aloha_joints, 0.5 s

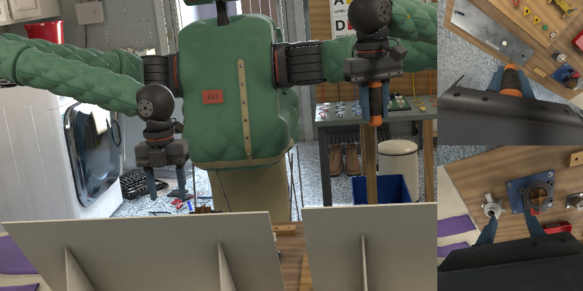R joints 114 37 -115 118 -78 73 78, 656 -84 141, 0 0 -100, 4 100 0, 57. L joints 99 70 -79 120 102 -104 70, 624 380 281, 0 0 -100, 30 -95 0, 29. Torso joints 631. Camera 1869 259 584, -95 -17 -27, -14 98 -12
[1.720, 1.214, -1.382, 2.094, 1.774, -1.822, 1.218, 0.26, 1.995, 0.644, -2.001, 2.066, -1.353, 1.271, 1.358, 0.52, 0.631]

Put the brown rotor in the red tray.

[1.724, 1.211, -1.380, 2.096, 1.777, -1.826, 1.224, 0.00, 1.977, 0.520, -1.967, 2.045, -1.341, 1.249, 1.459, 0.52, 0.630]
